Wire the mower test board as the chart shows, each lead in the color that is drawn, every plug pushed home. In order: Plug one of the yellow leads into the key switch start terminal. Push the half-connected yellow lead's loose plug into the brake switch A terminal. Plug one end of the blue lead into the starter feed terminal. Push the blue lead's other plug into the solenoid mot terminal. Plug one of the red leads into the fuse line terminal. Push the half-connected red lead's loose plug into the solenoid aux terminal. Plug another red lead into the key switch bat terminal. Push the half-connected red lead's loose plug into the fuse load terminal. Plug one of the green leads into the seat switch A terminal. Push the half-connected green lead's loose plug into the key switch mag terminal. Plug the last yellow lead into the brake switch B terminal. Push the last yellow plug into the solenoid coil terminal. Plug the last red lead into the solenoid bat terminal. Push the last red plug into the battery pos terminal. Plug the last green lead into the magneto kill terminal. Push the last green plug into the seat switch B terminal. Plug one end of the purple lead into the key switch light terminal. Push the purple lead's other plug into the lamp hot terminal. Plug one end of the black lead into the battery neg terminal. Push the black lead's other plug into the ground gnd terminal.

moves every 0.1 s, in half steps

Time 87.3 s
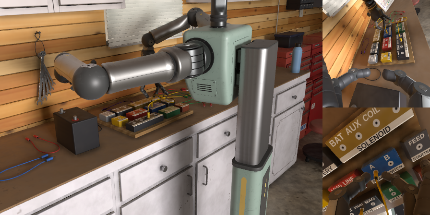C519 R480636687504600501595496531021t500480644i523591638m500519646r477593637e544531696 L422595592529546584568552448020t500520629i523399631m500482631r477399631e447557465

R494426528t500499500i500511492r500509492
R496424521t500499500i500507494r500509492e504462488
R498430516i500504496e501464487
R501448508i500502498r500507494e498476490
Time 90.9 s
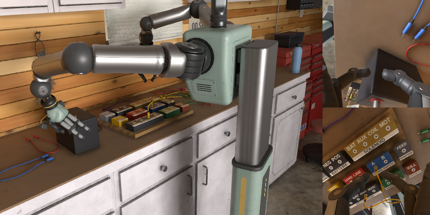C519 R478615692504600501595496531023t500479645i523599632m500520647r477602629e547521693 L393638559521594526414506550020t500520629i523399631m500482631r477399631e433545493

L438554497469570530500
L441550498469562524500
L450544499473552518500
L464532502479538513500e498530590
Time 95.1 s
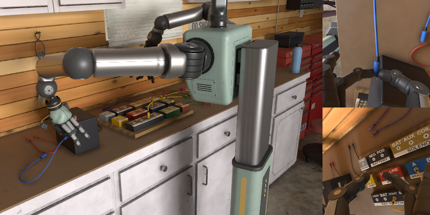C519 R460607676453588505581541542023t500479645i523599633m500520647r477603629e562525699 L397639555518596520417504555005t500513628i523422644m500490630r477411640e434549489

R456480451506492530500 L578438507524432464500
R458482450505492528500i500504496 L569442511520434459500
R459480452506492526500 L563446516514436455500
R461482451506492521500 L555448523509436453500
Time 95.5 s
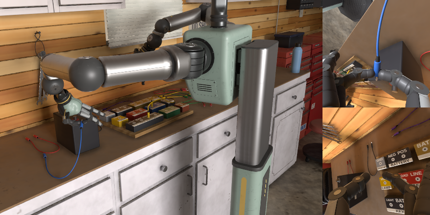C519 R448602663434575506567555550023t500479645i523598633m500520647r477603629e558526699 L414624559528583548404529505005t500513628i523422644m500490630r477411640e443553470

R460482449506492519500i500504496 L544452529504436453500
R459484448505492517500e458496487 L535456533501438450500e515502479
R459484448505492517500e454494482 L525460540497440450500
R462484449506492515500i500504496 L512466545494440448500
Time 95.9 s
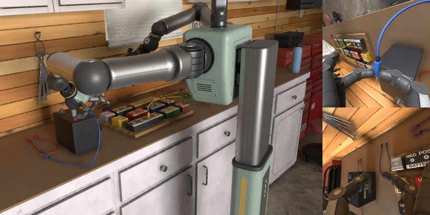C519 R439598652425566504556561556023t500479645i523598633m500520647r477603629e549525696 L420615567531573561429560464005t500513628i523422644m500490630r477411640e447554464

R464486448505492513500 L503472550491442447500
R463486446505492513500 L491476558489444446500
R463486446505492511500 L479480565485444448500
R463486446504492509500i500504496 L468486569483446448500i500501501m500514490
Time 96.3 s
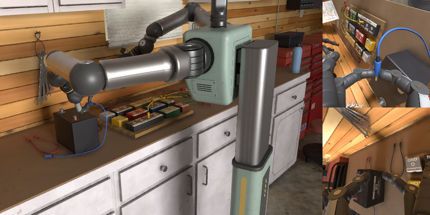C519 R430595640419559502547563562023t500479645i523598633m500520647r477603629e539525691 L417610580531567567479574436005t500513628i523422644m500490630r477411640e444556469

R463488446504492509500e454496471 L457492574483446448500
R465486445504492509500 L448496573484448450500
R464486443504490509500 L448500569486454456500
R466488443504490509500i500504496 L457502554489466468500e473504565
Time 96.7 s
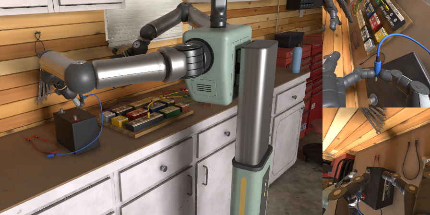C519 R420593627416554498539564567023t500479645i523598634m500520647r477603629e529525684 L405610596530564571529564429005t500513628i523423645m500490630r477411640e436558484

R468490444504490509500 L470500538494478479500e481498549
R470492443501490508500 L483498522497486488500
R472498442501492508500
R476504447502494506500i500504497
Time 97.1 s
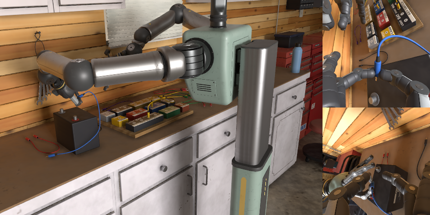C519 R413593614413549493531564570023t500479645i523597634m500520647r477603629e520526678 L402610600529563572540560431005t500513628i523423645m500490630r477411640e434558491

R482510456502494504500
R489512468502496504500 L503498501
R495512483i500504496
R501510491
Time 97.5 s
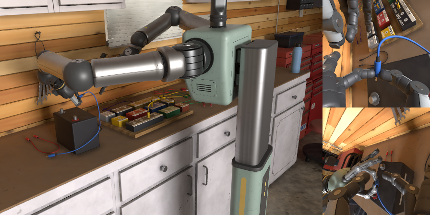C519 R410595608412548492528564571023t500479645i523600632m500520647r477603629e515529673 L401611600529563572540560431005t500513628i523423645m500490630r477411640e434558491

Ri500504497
Ri500503498
Ri500504497
Ri500501499
hold
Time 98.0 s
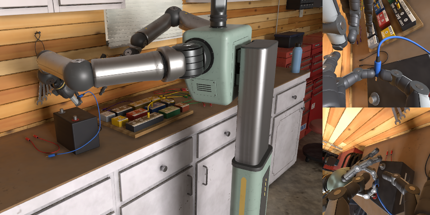C519 R410596608412548492528564571023t500479645i523602629m500520647r477603629e514529673 L401610600529563572540560431005t500513628i523423645m500490630r477411640e434558491

hold
L503498503
R503496503
hold
Lt500493497m500515489
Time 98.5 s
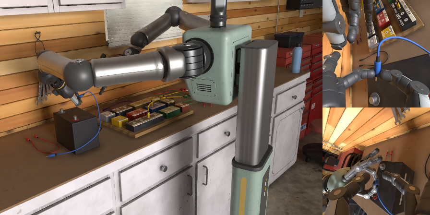C519 R410596608412548492528564571023t500479645i523602629m500520647r477603629e514529673 L401611600529563572540560431005t500513628i523423645m500490630r477411640e433558491

hold
R504498498
R502504495
R501510491498498501500
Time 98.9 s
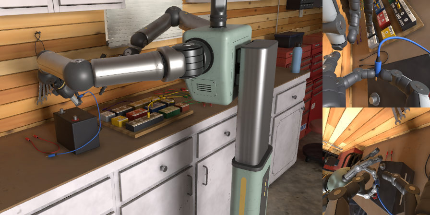C519 R410596608412548492528564571023t500479645i523602629m500520647r477603629e514529673 L401610600529563572540560431005t500513628i523423645m500491630r477411640e433558491

R498520484e487510488
R495528478499498498500
R496532474
R498532473
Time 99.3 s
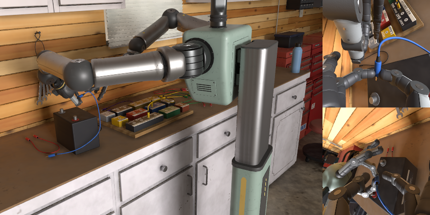C519 R409601604413548490527564571023t500479645i523602629m500520647r477603629e510532669 L401611600529563572540560431005t500513628i523423645m500491630r477411640e433558491

R500526478
R503520481t500501500m500498500
R504512488m500497499
R504506494t500507498i500497502m500490497r500497503
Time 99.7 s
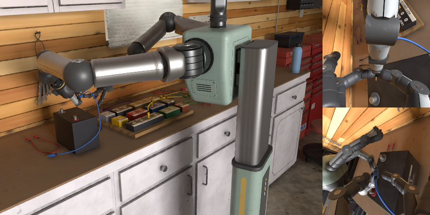C519 R408607599413548490527564571021t500479645i523602629m500518646r477603629e507535666 L401611600529563572540560431005t500513628i523423645m500491630r477411640e433558491

R504502498t500500501i500500499m500499500r500500501
Rt500505499i500499501m500494498r500498502
Rt500499501i500502498m500504502r500501499
Rt500501500m500501501
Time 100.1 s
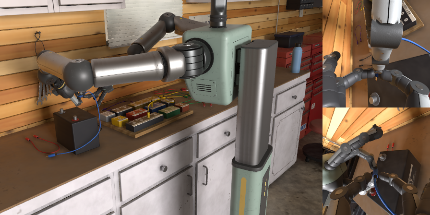C519 R408608598413548490527564571013t500482644i523602630m500513645r477600632e507536666 L401610600529563572540560431005t500513628i523423645m500491630r477411640e433558491

Rt500503501i500501499m500499502
Rt500504500m500496500
Rt500504500m500495500
Rt500501500m500495500
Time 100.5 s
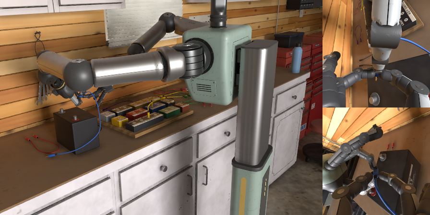C519 R408608598413548490527564571010t500484645i523603629m500512646r477600632e507536666 L401611600529563572540560431005t500513628i523423645m500491630r477411640e433558491

Rm500498500
Rt500509496i500497502m500487494r500501499
Rt500519492i500495504m500475486r500498501
Rt500525487i500494505m500466478r500495504
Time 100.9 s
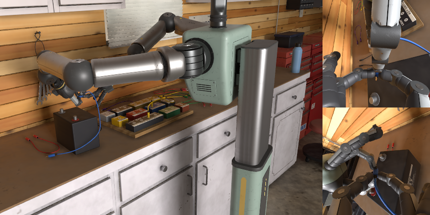C519 R408608598413548490527564571006t500486645i523600631m500510646r477598633e507536666 L401610600529563572540560431005t500513628i523423645m500491630r477411640e433558491

Ri500494505m500467479r500494505
Ri500494505r500496503
Rt500523488i500493505m500466479r500497502
Ri500493504r500497502
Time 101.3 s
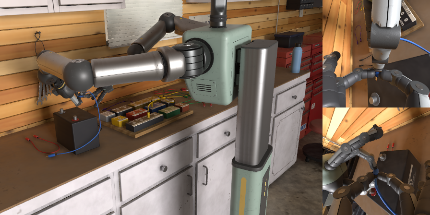C519 R408608598413548490527564571005t500487644i523593636m500510646r477591639e507536666 L401611600529563572540560431005t500513628i523423645m500491630r477411640e433558491

Ri500493504r500497502 Lt500495498m500512491
Ri500493504r500497502 Lt500498499m500504497
Lt500501500m500499500
Ri500494503
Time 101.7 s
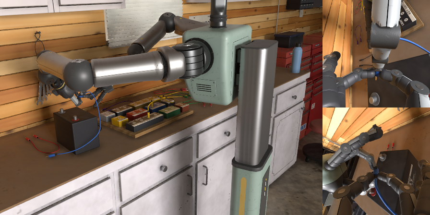C519 R408608598413548490527564571005t500487644i523585641m500510646r477588641e507536666 L401611600529563572540560431006t500514628i523423645m500490630r477411640e433558491

Ri500494503 Lt500501500m500499500
Lt500501500m500499500
Ri500496502 Lt500504500m500497500
Lt500507500i500492496m500493500r500495497
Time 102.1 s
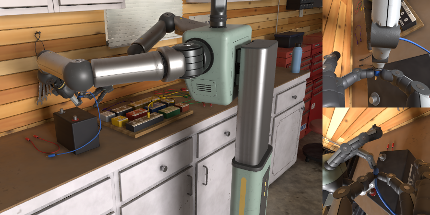C519 R408608598413548490527564571005t500487644i523580644m500510646r477588641e507536666 L401610600529563572540560431010t500515629i523423645m500488630r477411640e433558491

Lt500505500i500485492r500491493
Li500484491
Li500486491r500494496
Li500489492m500499501r500495496
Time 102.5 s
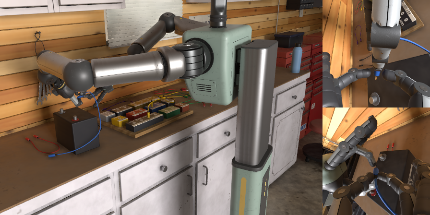C519 R408608598413548490527564571005t500487644i523578644m500510646r477588641e507536666 L401610600529563572540560431020t500520628i523406637m500482630r477406637e433558491

Lt500500501i500492493r500491493
Li500495495r500494495
Li500497497r500495496
L503494497i500498498
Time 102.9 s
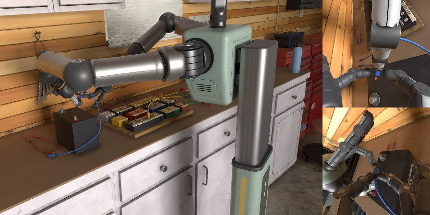C519 R408608598413548490527564571005t500487644i523578644m500510646r477588641e507536666 L401610600529563572540560431021t500520629i523402633m500482631r477399631e433558491

L501488491
L498480484r500498498
L492472475
L482468462499500498500i500495496
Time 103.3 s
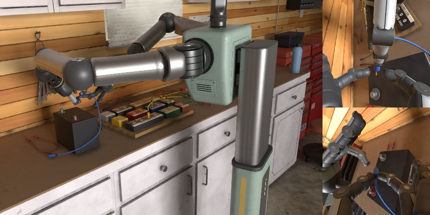C519 R408608598413548490527564571005t500487644i523578644m500510646r477588641e507536666 L400608597529563572540560431021t500520629i523402634m500482631r477399631e434557489

L473470449500500494500
L462490438498498490500i500497497
L453514433495498489500i500497497
L451546433490498491500i500497497
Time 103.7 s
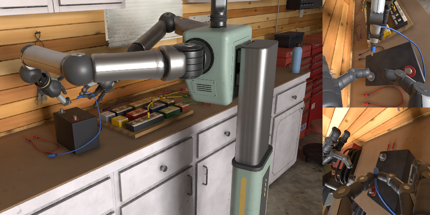C519 R408607598413548490527564571005t500487644i523578644m500510646r477588641e507536666 L391605583532562571544557430021t500520629i523401632m500482631r477399631e434553490

L449572439484498493500i500497498
L457592446475498497500e483488585
L461598453467498503500i500497497e485490586
L467604457460498508500
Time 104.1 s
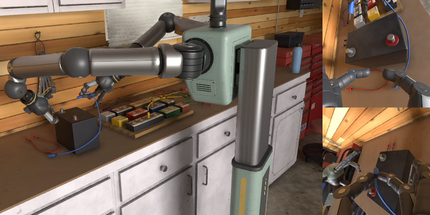C519 R408608598413548490528564571005t500487644i523578644m500510646r477588641e507536666 L381621572534570563547545424021t500520629i523399631m500482631r477399631e430551505

L472606462457498511500
L476600469458500513500
L482584477464500513500
L491564484471500509500
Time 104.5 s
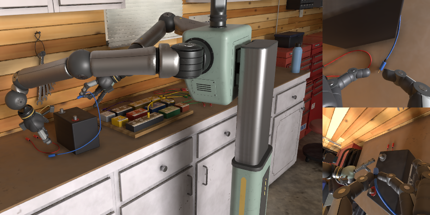C519 R408608598413548490527564571005t500487644i523578644m500510646r477588641e507536666 L373646562526589537545522413021t500520629i523397629m500482631r477399631e429557521

L499540492483500507500
L503518497491500504500
hold
hold
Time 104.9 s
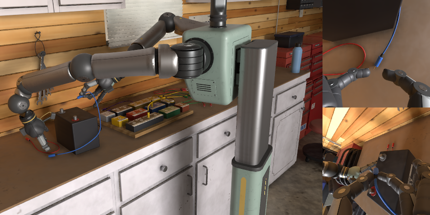C519 R408608598413548490527564571005t500487644i523578644m500510646r477588641e507536666 L372651561524592529544516412021t500520629i523397629m500482631r477399631e430560526

hold
hold
hold
L509498501
hold
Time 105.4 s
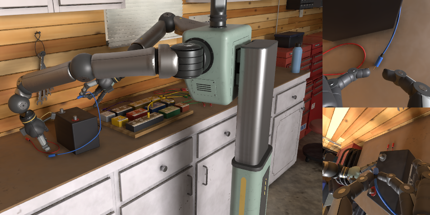C519 R408608598413548490527564571005t500487644i523578644m500510646r477588641e507536666 L372652561524593529544516412021t500520629i523397629m500482631r477399631e430560526

L508496499
hold
hold
L507504501500502500500
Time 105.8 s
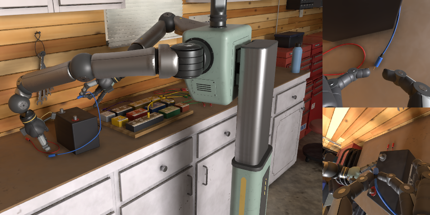C519 R408608598413548490527564571005t500487644i523578644m500510646r477588641e507536666 L372651561524593529544516412021t500520629i523397629m500482631r477399631e430560525

L508514503500504500500
L509524505501506502500
L507532506501508502500
L507538508500508500500
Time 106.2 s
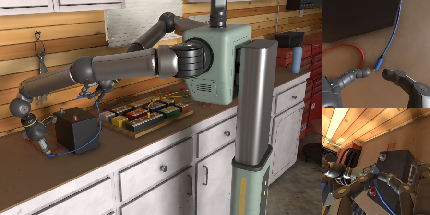C519 R408608598413548490527564571005t500487644i523578644m500510646r477588641e507536666 L373657562525592528540517410021t500520629i523397629m500482631r477399631e430564529

L507536508498508501500
L509528505
L508518503501502502500t500498500m500502500r500498498
L506510500t500498499i500501501m500503499r500499499
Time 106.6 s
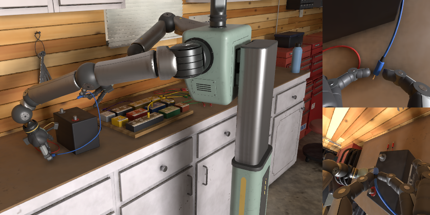C519 R408608598413548490527564571005t500487644i523578644m500510646r477588641e507536666 L373664563526593527536516408020t500520629i523397629m500482631r477399631e432570533

L506504500t500496498i500504504m500507497r500501500
Lt500500499i500500501m500501500r500498498
Lt500498499i500502501m500504498r500498498
L506498500t500500501i500499498m500498501
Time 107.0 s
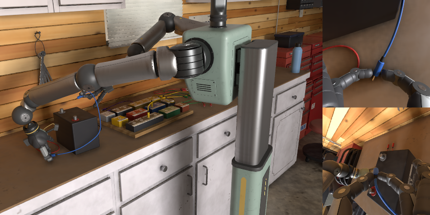C519 R408608598413548490527564571005t500487644i523578644m500510646r477588641e507536666 L373665563526593527536517408014t500518628i523399631m500486630r477402633e432571533

Lt500498501m500502501r500496496
Lt500496501m500503501
Lt500496501m500504501
Lt500496500m500505500
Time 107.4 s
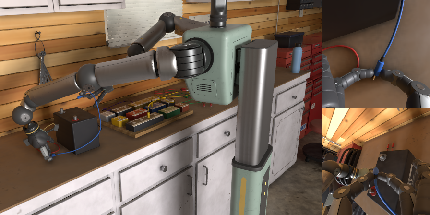C519 R408608598413548490527564571005t500487644i523578644m500510646r477588641e507536666 L373665563526593527536517408009t500515629i523402633m500488631r477402633e432571533

Lt500500499m500502499
Lt500498498i500498498m500506496r500498498
Lt500497498i500499500m500506496r500499500
Lt500495498i500501501m500508496r500501501
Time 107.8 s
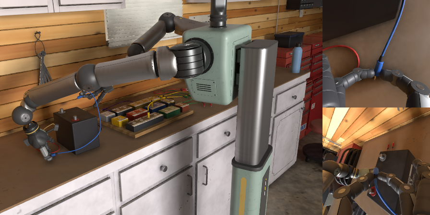C519 R408608598413548490527564571005t500487644i523578644m500510646r477588641e507536666 L373665563526593527536517408007t500514628i523403634m500490630r477403634e432571533

Lt500496499i500504503m500506498r500504503
Li500506505r500506505
Li500506505m500506497r500506505
Li500505503r500505503
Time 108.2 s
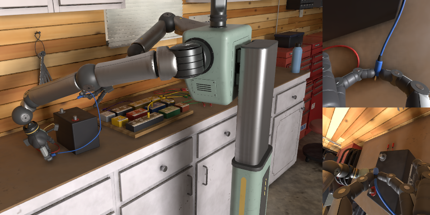C519 R408608598413548490527564571005t500487644i523578644m500510646r477588641e507536666 L373665563526593527536517408006t500514628i523407637m500490630r477407637e432571533

R508496503497500497500 L507492501
R517492506491500495500 L507484501i500503502r500503502
R531488511482500492500 L509468501t500496498i500506503r500506503
R546486518471500488500 L512452502502500499500
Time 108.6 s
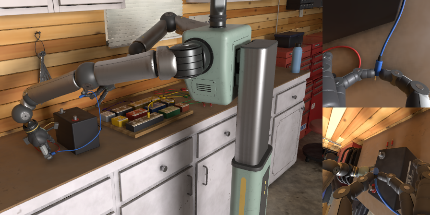C519 R411607599415551486530568567005t500487644i523578644m500510646r477588641e510536670 L373662564526593527536517408006t500514629i523412640m500490630r477412640e431568532

R561482527462502481500 L517430504507500497500
R571480531453502476500 L525412509512498493500i500505502r500505502
R576478534452502472500e580508573 L533396512520496490500t500495497i500505502m500507496r500505502
R575480534453504470500e580506564 L544388519526496485500t500494497i500505502m500509495r500505502
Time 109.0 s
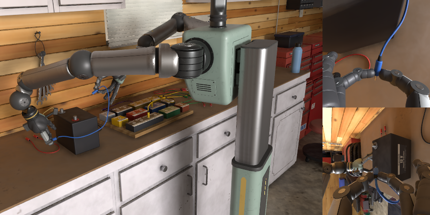C519 R425603605424558470544580541005t500487644i523578644m500510646r477588641e524537685 L377644566530589536538523411006t500514629i523419644m500490630r477419644e429555521

R573482535454506467500e578504554 L554382521532494483500t500493496m500510494
R573484537457506464500 L563382526534494482500m500512493e509464401
R574482543458508461500 L568384528531492481500t500492495m500513492
R575484545462510459500 L572388533530492479500m500514492
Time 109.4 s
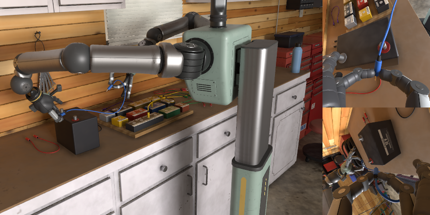C519 R441599613438564454566574512005t500487644i523578644m500510646r477588641e542538696 L389618572537574556546538420006t500513629i523422645m500490630r477422645e432547498

R572488550467512455500 L577396540528492480500t500490495
R572488555471514451500 L585406545527492481500
R569492558480516450500 L593420548522490480500
R562496561489516451500e529476503 L600440550520488479500
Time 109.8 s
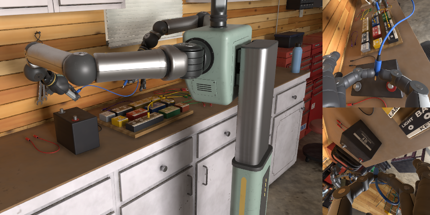C519 R457598625456572446588547490005t500487644i523578645m500510646r477588641e556537701 L407598581542557571557545431005t500513629i523422645m500490631r477422645e438553480

R552502565499516449500 L604466555515486479500
R544508571511514448500 L610496559512484478500
R530512568520512453500 L603520555511484478500m500515490
R515514559523506460500 L588536546507486480500
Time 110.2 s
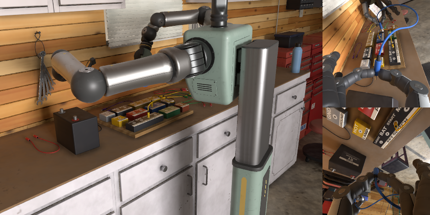C519 R467599639478586454597514481005t500487644i523578645m500510646r477588641e555530699 L429595593540544580570541442005t500512629i523422645m500490631r477422645e444562469

R506514547522502469500 L569542537506488483500
R502510532520500479500 L544536523504492490500
R500506517513500488500 L526522511502496495500
L515508505501498497500t500493496m500513492
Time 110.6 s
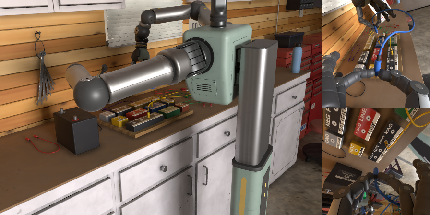C519 R467602647493594465598500481005t500487644i523578645m500510646r477588641e546524694 L439602599539539583577537447005t500512629i523422645m500490631r477422645e446567468

R503498503502500499500 Lt500496497i500501501m500509495r500501501
R503498501502500499500 Lt500497498m500507496
hold
hold
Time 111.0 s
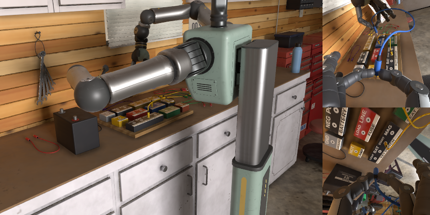C519 R468602647494594466598500481005t500487644i523578645m500510646r477588641e545523693 L439602599539539584577536448006t500513629i523423645m500490631r477423645e446567468

hold
L502498499
L500498500
R504500498
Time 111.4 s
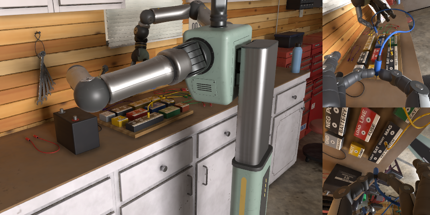C519 R467602647494594466598500481005t500487644i523578645m500510646r477588641e545523693 L439603599539539584577536448006t500513629i523423646m500490631r477423646e446567468

hold
L502500499
hold
B500499500
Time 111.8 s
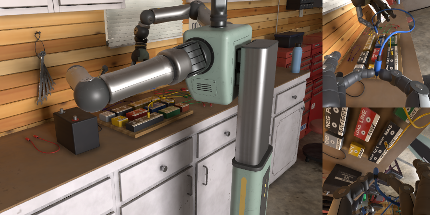C519 R467602647494594466598500481005t500487644i523578645m500510646r477588641e545523693 L439603599539539584577536448006t500513629i523423646m500490631r477423646e446567468

B498492500
B495480501
R509498505 B491466501
Rm500466478 B489454501
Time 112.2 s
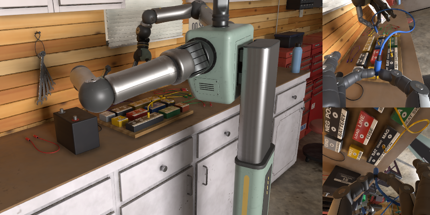C519 R472602652494594467598499481005t500487644i523578645m500510646r477588641e551523699 L443603603539538584577536448006t500513629i523423646m500490631r477423646e452567473

B487446501
L507496506 B486443501
B486445501
B488451502
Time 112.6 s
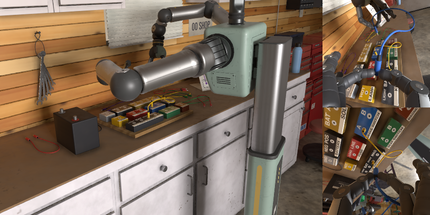C519 R489602669494594466598500481005t500487644i523578645m500510646r477588641e568523717 L461602621538539584577536448006t500513629i523423646m500490631r477423646e470567491

B490460501
B493473500
B496486500
hold
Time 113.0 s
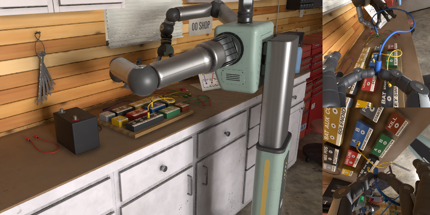C519 R501602680494594466598500482005t500487644i523578645m500510646r477588641e576523726 L472602632538539584577536448006t500513629i523423646m500490631r477423646e479567500

hold
hold
hold
hold
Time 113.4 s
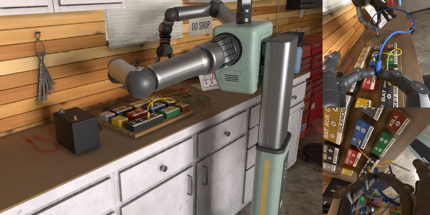C519 R499602679494594467598499482005t500487644i523578645m500510646r477588641e576523726 L471603630538538584578536448006t500513629i523423646m500490631r477423646e479567500

hold
hold
hold
hold
